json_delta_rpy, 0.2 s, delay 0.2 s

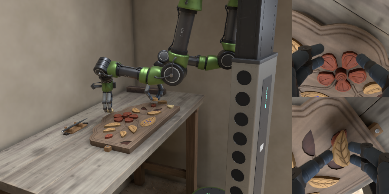R 433 25 73, 0 -1 -100, -43 -91 1, 23, tips 0 -20 145, 12 20 146, -12 21 146. L 507 313 82, -1 1 -100, 58 -81 -1, 51, tips 0 34 145, 12 -34 147, -12 -34 147. Base. Camera -540 1275 560, 61 -74 -29, -78 -63 -3

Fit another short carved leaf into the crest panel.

{"right": {"position": {"x": 3.9, "y": 8.8, "z": -2.6}, "rotation": {"roll": -0.3, "pitch": -0.3, "yaw": -1.1}, "grip": 0.07}, "left": {"position": {"x": 38.8, "y": -36.7, "z": -8.4}, "rotation": {"roll": 0.0, "pitch": 0.0, "yaw": -7.4}}}
